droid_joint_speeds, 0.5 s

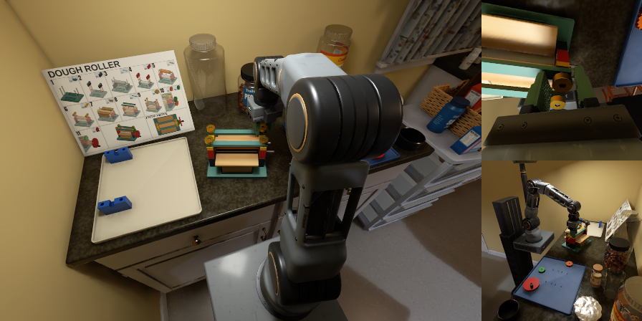R joints 12 11 104 0 65 -13, 468 -87 146, 0 0 -100, 1 -100 0, 37. Torso joints 520. Base. Camera 12 142 602, 59 -20 -78, -32 -95 0

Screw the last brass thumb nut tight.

[0.00, 0.00, 0.00, 0.01, 0.00, -1.98, 0.61, 0.000, 0.000, 0.000, 0.000]
